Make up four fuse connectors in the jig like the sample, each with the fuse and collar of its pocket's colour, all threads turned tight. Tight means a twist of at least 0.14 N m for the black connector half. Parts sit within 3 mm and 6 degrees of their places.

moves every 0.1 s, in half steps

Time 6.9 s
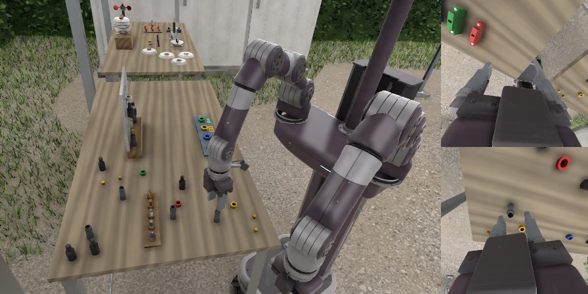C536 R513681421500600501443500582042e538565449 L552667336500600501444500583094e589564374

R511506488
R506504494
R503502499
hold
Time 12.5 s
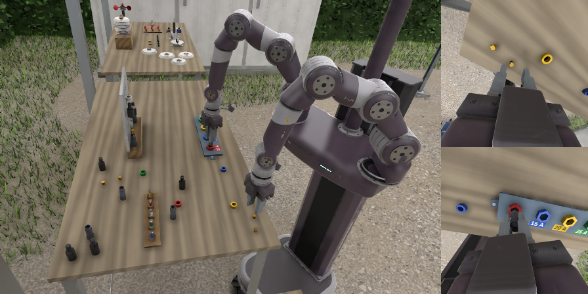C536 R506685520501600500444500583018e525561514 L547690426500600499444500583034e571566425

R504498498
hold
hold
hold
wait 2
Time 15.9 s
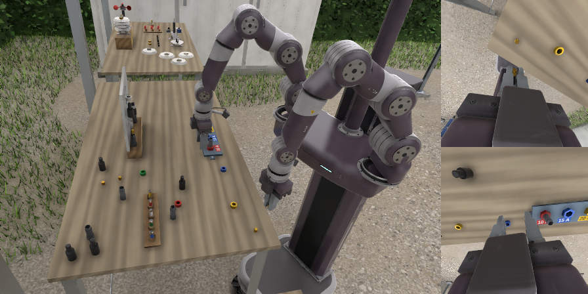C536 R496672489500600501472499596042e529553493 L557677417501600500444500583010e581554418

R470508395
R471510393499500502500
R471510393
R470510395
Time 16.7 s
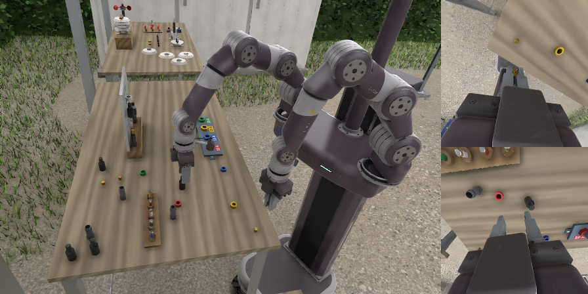C536 R483676444500600501472499596042e523566467 L557677417500600500444500583010e581554418

R472510396
R474512404
R478514418
R483514437
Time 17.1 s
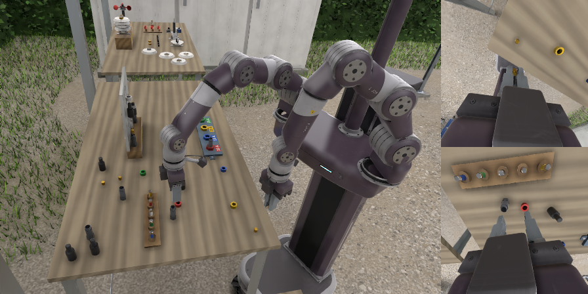C536 R477679426500600501472499596042e522577457 L557677417500600500444500583010e581554418

R488514456
R496512475
R500508488
R500504496
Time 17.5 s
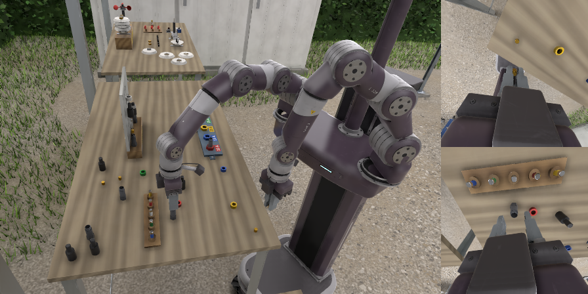C536 R476682421500600500472500596042e521583454 L557677417500600500444500583010e581554418

R501500498
R503498499500500500500
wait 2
R503520499
R503540499
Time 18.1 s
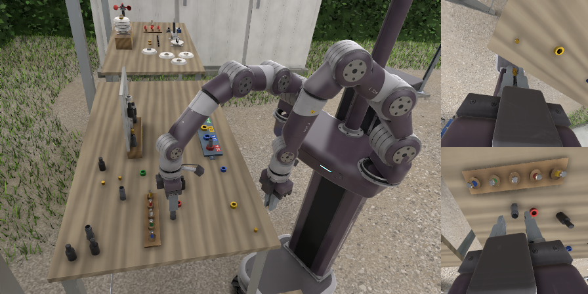C536 R476683420500600500472500596042e520584453 L557677417500600500444500583010e581554418

R504552500
R502550501
R502532501
R502512501
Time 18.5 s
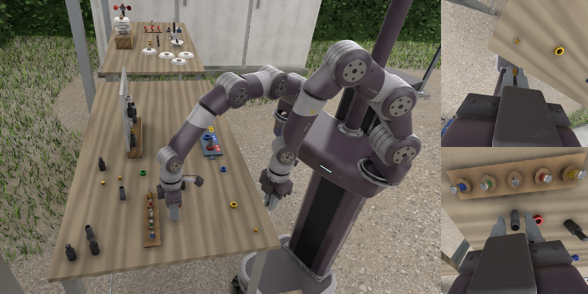C536 R476693420500600500472500596042e519592452 L557677417500600500444500583010e581554418

hold
hold
R503498499500500500460
R503498499500500500460
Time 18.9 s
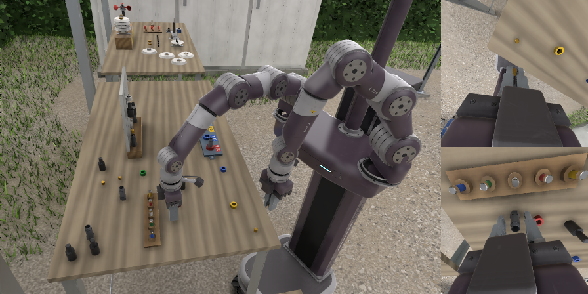C536 R476694420500600500472500596031e519592452 L557677417500600500444500583010e581554418

R502498501500500500470
hold
R502494501
R503480499
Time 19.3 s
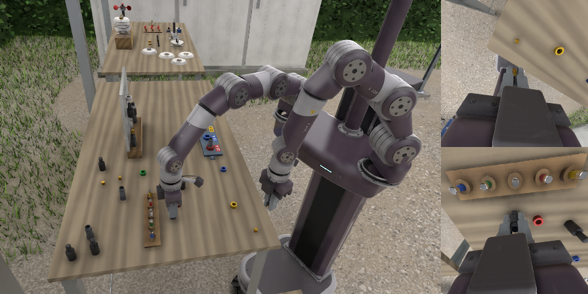C536 R476693420500600500472500596018e519592452 L557677417500600500444500583010e581554418

R503460499
R502438501
R503420502
R505406507
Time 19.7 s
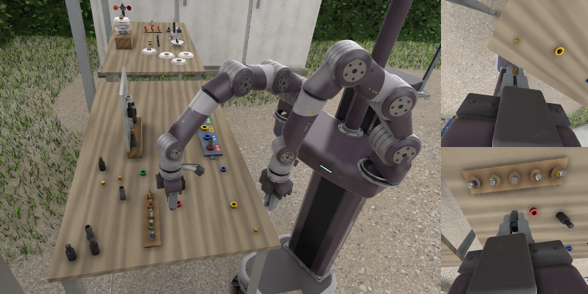C536 R476679421500600500472500596018e521583453 L557677417501600500444500583010e581554418

R510404519
R520424549
R531450578
R537476595501502498500
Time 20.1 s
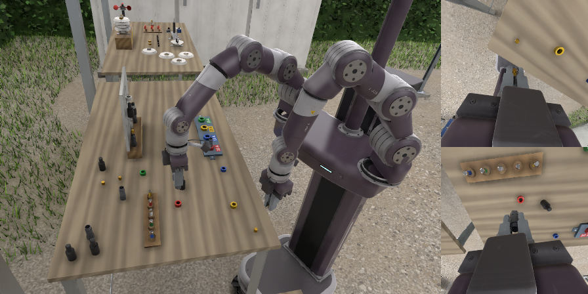C536 R480665432500600499472500596018e526567461 L557677417501600501444500583010e581554418

R539494601
R539504601503502499500
R539506601503504499500e505462547 Le502500501
R539506601
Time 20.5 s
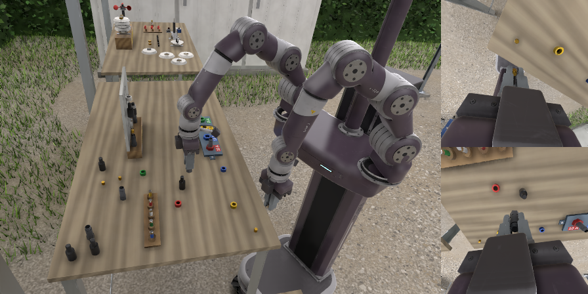C536 R488666454500600500474500597018e528557472 L557677417500600500444500583010e581554418

R540508602500502500500
R540510602
R540508599
R540508599503502499500
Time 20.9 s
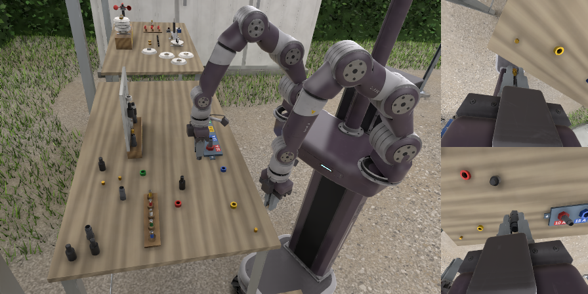C536 R496669475500600499475501597018e530552483 L557677417500600500444500583010e581554418

R538510598
R535512587503502499500
R530514573
R522514550500502500500 L503498499
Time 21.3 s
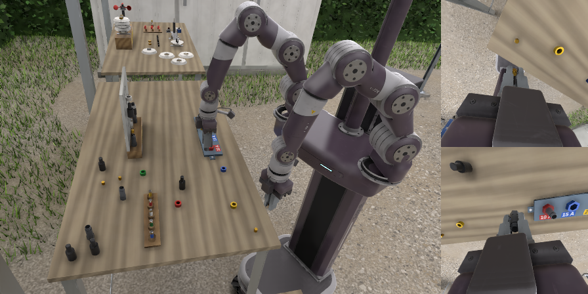C536 R502672493500600500476500597018e531551494 L557677417500600500444500583010e581554418

R514514531500502500500
R509510517502502501500
hold
R504500500
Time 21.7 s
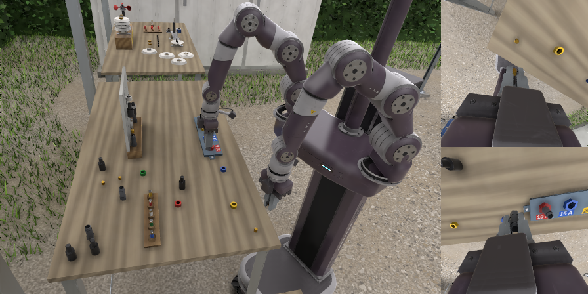C536 R503674496500600500477500597018e530552496 L557677417501600500444500583010e581554418

R503498499500502500500
R503498499
hold
B500499499
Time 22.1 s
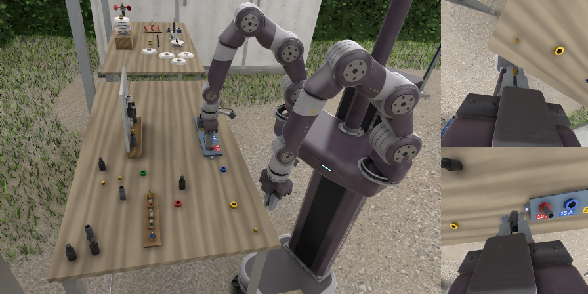C536 R503674496500600500478500598018e530552496 L557677417500600500444500583010e581554418

B502493492
B504481479
B506468464
B508456451
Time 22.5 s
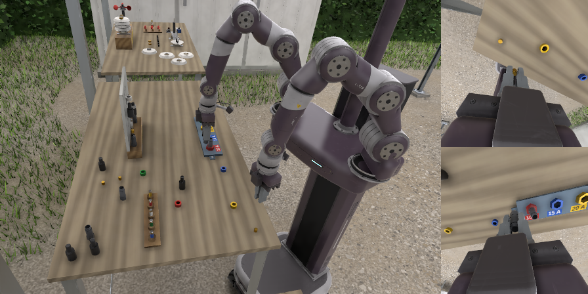C536 R499673510500600501486499599018e526552507 L547677428500600501450499587010e573554426

B509447441
B510442435
B510441434
B509444437
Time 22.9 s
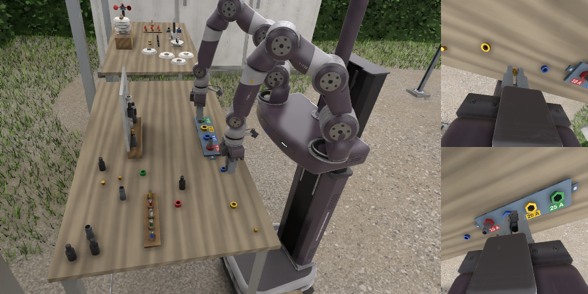C536 R492674553500600500505500600018e519552542 L523677463501600500468500595010e550554453

B508449443
B507459453
B505470467
B503484482
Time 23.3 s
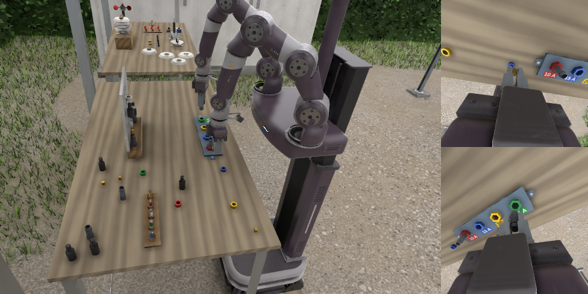C536 R493674581500600499518501598018e518552569 L513677488501600500480500598010e536554477

hold
hold
hold
hold
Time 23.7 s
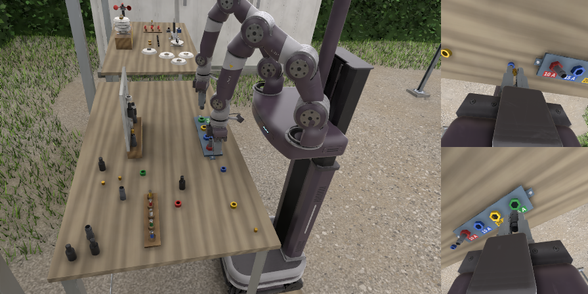C536 R493673579500600500518500598018e518552570 L513677486500600501480500598010e535554478

hold
hold
hold
hold
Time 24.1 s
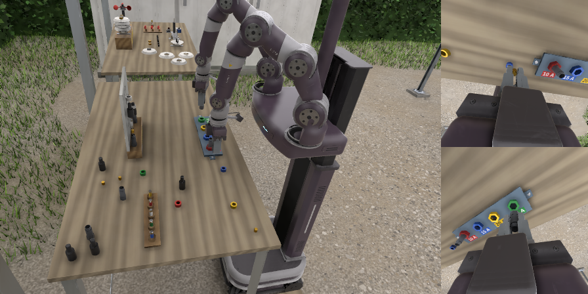C536 R493674581500600500518500598018e518552571 L513677488501600500480500598010e535554479

R507496492 L500498512
R509502492 L497498533
R510526494 L495498553
R510546494 L493498568
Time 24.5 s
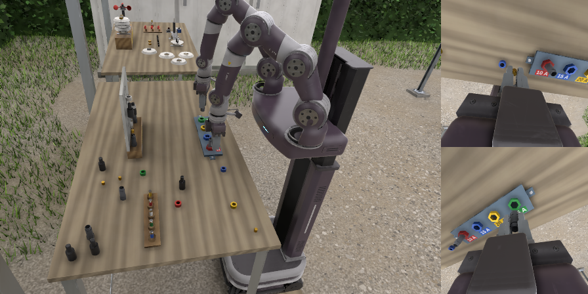C536 R495678579500600500518500598018e516553571 L511677496500600500480500598010e536555483

R505546496 L491500580
R504532498500502500500 L489500586
R504518498 L491500580
R504508498 L492502569
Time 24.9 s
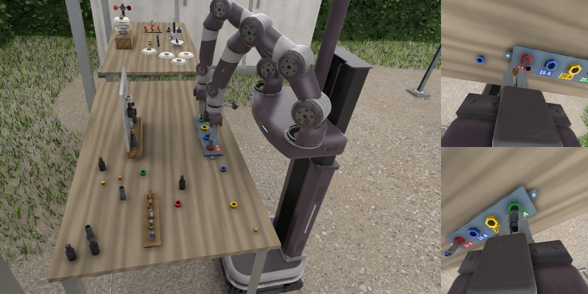C536 R495684579500600500519500598018e512559572 L509678513501600499480501598010e536558493

L495506553
R501500498 L498510536
L498508520
L500506507
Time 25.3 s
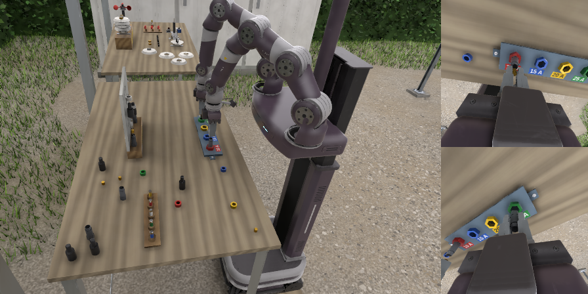C536 R495685579500600500519500598018e511560572 L508680520501600500480500598010e536562498

hold
L503500499
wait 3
R504498498
hold
hold
